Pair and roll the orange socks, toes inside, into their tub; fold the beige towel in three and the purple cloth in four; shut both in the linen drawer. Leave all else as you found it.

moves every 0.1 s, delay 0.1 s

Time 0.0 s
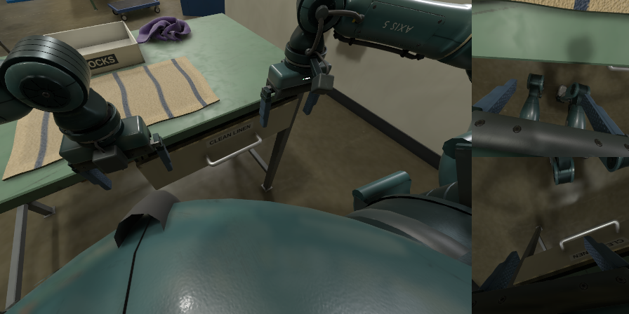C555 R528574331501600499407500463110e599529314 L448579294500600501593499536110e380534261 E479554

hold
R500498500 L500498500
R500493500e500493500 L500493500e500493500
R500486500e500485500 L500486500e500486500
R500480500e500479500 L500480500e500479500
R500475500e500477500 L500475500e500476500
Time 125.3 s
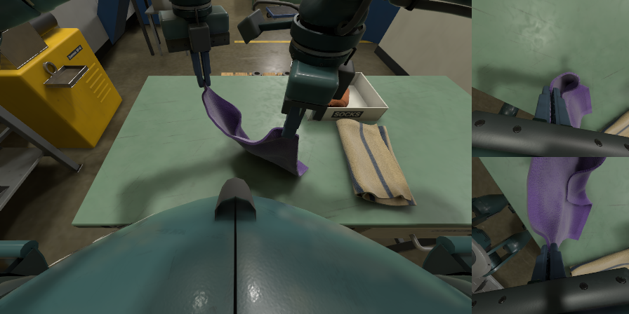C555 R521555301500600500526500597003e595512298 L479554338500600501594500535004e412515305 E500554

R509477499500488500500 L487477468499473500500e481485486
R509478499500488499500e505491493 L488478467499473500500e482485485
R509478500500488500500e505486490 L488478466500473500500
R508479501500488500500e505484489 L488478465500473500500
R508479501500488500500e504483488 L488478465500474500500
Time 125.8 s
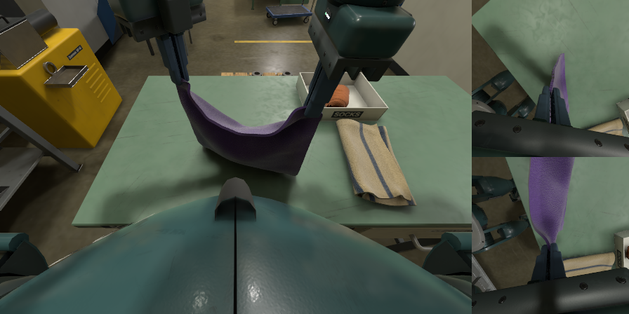C555 R526543301500600500503500600003e598507294 L472542321500600501567500575004e403506297 E500554

R508479501500487499500e504483488 L489479465499474500500e485474475
R508479501500487499500e503484488 L489479465499473500500e486467468
R507481501500488500500e503486489 L489480468500475500500e487468465
R504488501500493500500e502491492 L493488480500484500500e492481477
hold
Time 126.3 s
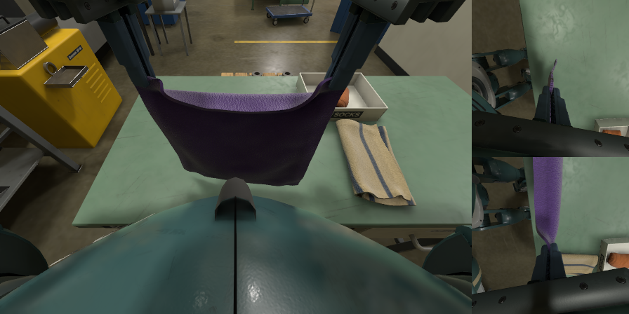C555 R530532301500600500481500598003e600499288 L466532303500600501526499597004e395493283 E500554

L500500500
hold
hold
hold
hold
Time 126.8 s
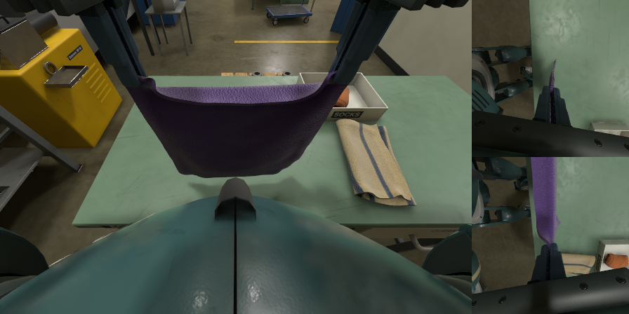C555 R530531302500600500479500598003e600498288 L465530301500600500521500598004e394491280 E500554

R500501499
hold
hold
hold
hold
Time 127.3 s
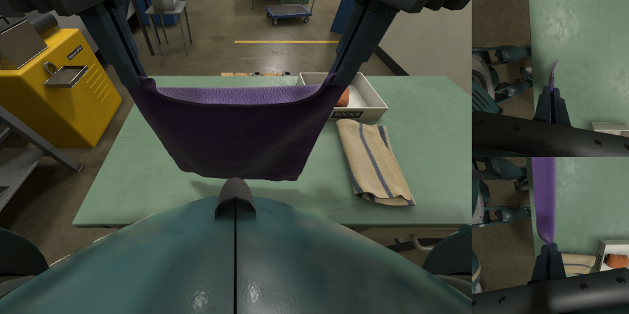C555 R530531301500600500479500598003e600498288 L465530301500600500521500598004e394491280 E500554

hold
hold
hold
hold
hold
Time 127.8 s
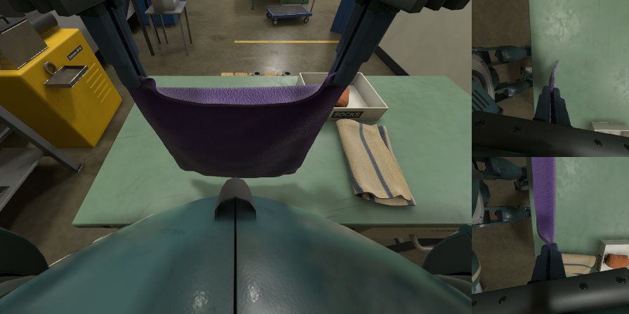C555 R530531301500600500479500598003e600498287 L465530301500600500521500598004e394491280 E500554

hold
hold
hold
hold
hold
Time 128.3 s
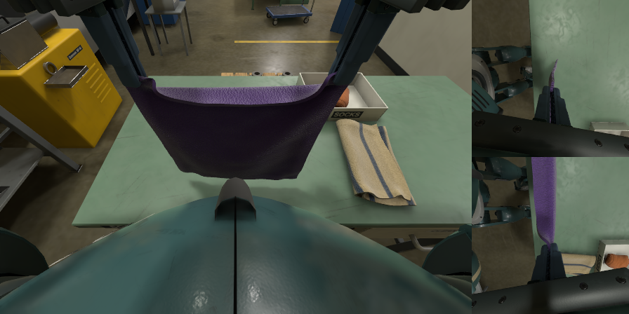C555 R530531301500600500479500598003e600498287 L465530301500600500521500598004e394491280 E500554

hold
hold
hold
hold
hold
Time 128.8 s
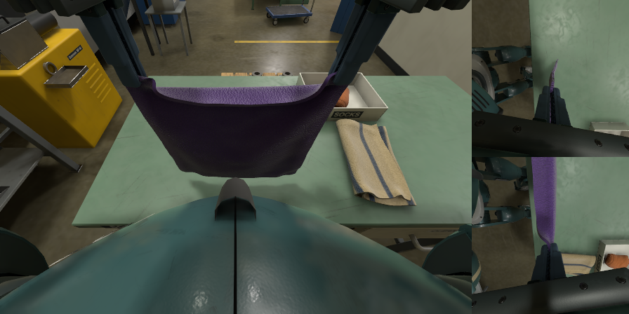C555 R530531301500600500479500598003e600498287 L465530301500600500521500598004e394491280 E500554

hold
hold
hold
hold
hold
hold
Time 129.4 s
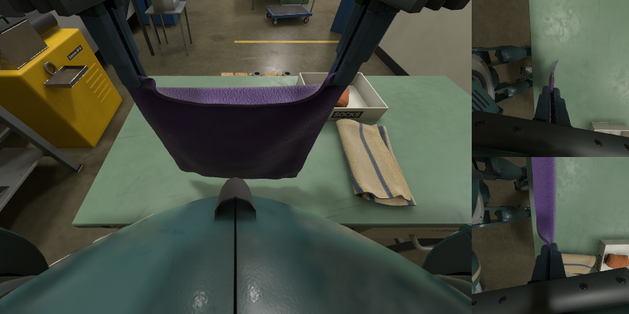C555 R530531301500600500479500598003e600498287 L465530301500600500521500598004e394491280 E500554

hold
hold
R500515512504500501500 L500516512503499500500
R500530525507500501500 L500532524506499499500
R501537534507500501500 L500539533507500499500
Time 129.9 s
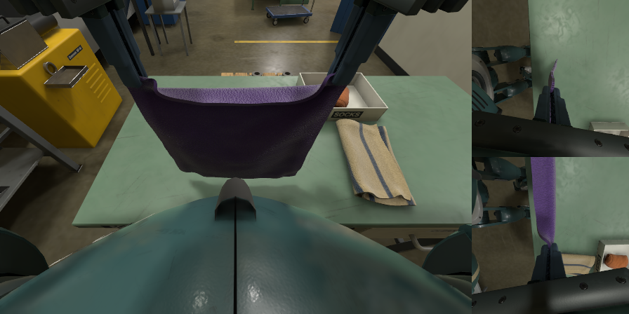C555 R530533303499600502479498598003e600499288 L465533303500600502520498598004e394492281 E500554

R501536536506499501500 L499537535506500498500
R501535537506500501500 L499536537506500499500
R500535539506500501500 L500536539506500499500
R500536540505500501500e499517508 L500536539505500499500e503515512
R500537539505500501500e498516508 L500536538505500499500e503515511
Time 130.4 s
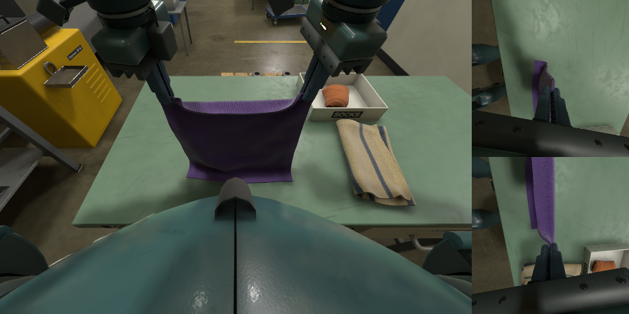C555 R530550319498599511479489597003e602510293 L465550319502599511520489597004e393501288 E500554

R500536538506500501500 L499536538506500499500e505516512
R500536538506500501500 L500537538506500499500e505518513
R500537539506500501500 L500537538506499499500e506518513
R500535536505500501500 L500535535505499499500e507517512
R500522523504500501500 L499522523504500499500
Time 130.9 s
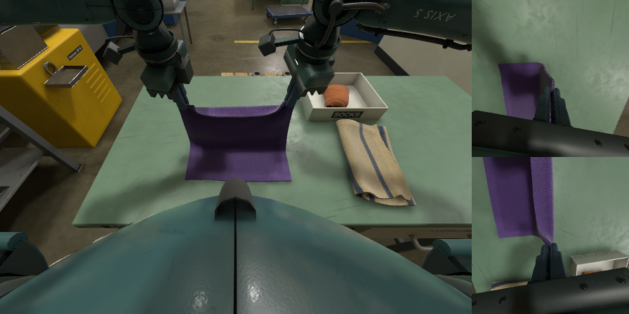C555 R530572341496598521479479596003e599519297 L465572341504598521520479596004e396510294 E500554

L499508509
L500500501501500500500
R500499500500500500500
hold
hold
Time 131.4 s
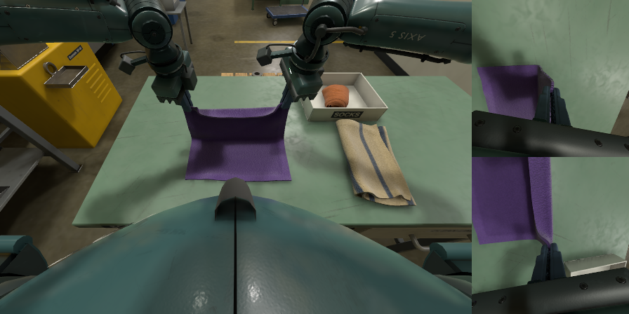C555 R530577347495597524479476595003e598522299 L465577347505597524520476595004e398513296 E500554

hold
hold
R503507482494498499500 L504505484494503502500
R506515464487494497500 L508511468487506503500
R506522456484490495500 L508517460485510504500
R502524459485488495500 L504521461485513505500
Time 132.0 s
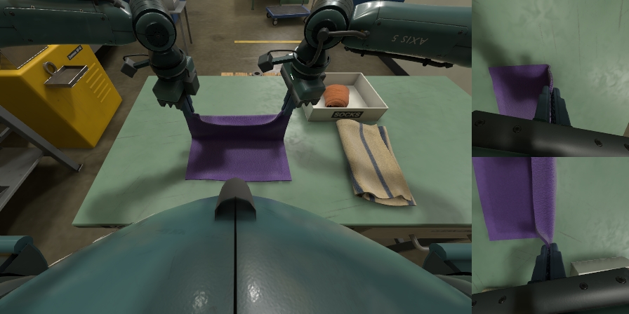C555 R531580340496599515475485596003e600523298 L467580340503599515524485596004e399514297 E500554

R500526463485486494500 L501525463485515506500e510508508
R499527466485485493500 L500525466485516507500e512508509
R499526472486484493500 L499525471485517507500e515511511
R499525477486484492500 L499524477486517508500
R500524481487485492500 L499524481487516508500
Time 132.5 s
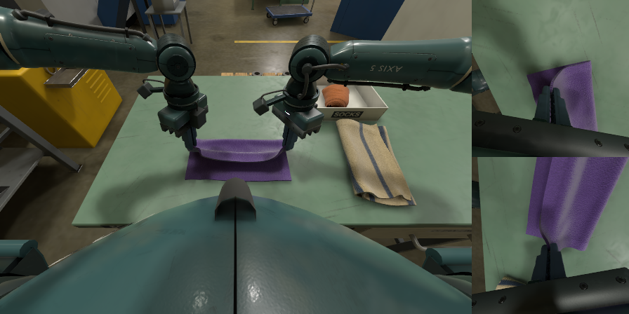C555 R532593321507599489452513587003e597529301 L468592322493599489549513586004e404519302 E500554

R499524483488486492500 L500524483488515508500
R499523485489488492500 L500523485489514509500
R500521487490490492500 L500521487491512508500
R500513493494494495500 L500513493494507505500
R500505497
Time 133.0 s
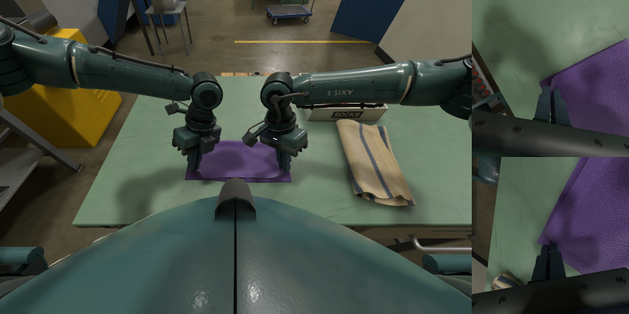C555 R532605312526592472437538568003e586535306 L468604313473592473565538565004e415526308 E500554

L500500500
hold
hold
R500499500500499499525 L499498500500499500524
R501498499501499500500 L498497499
